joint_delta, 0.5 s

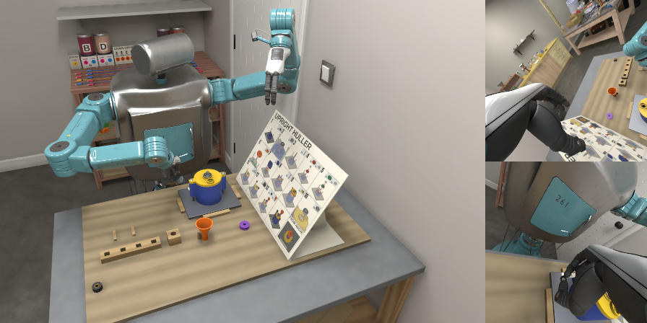R joints 97 28 -82 103 121 -82 -67, 389 -48 112, 0 -1 -100, -78 63 0, 3, tips 18 34 106, 19 59 108, 7 44 65. L joints 126 41 -50 77 89 -110 11, 521 262 449, 0 1 -100, -86 50 0, 68, tips 15 -5 124, 23 -88 126, 7 -88 125. Torso joints 204. Base. Camera 1429 -210 881, -77 32 -55, 38 93 1

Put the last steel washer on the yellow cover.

R541333512298530416413498t500502499i500496498m500501500 L501499500499500500500501t500500500i500500500m500501500 B500500500
